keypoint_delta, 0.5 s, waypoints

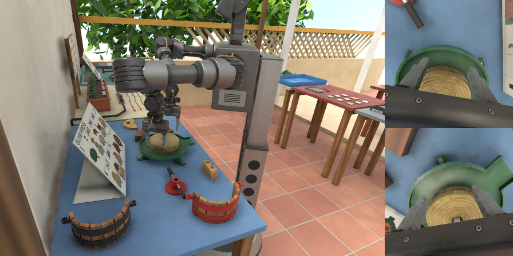R -100 522 1104, -1 100 -5, 98 0 -22, 80. L -141 522 916, 1 100 5, -96 0 27, 71. Base. Camera 1471, 2 43 90, 100 -5 0

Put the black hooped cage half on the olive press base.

R500500499500500499500500499 L460500318539500507461500482 B500500500
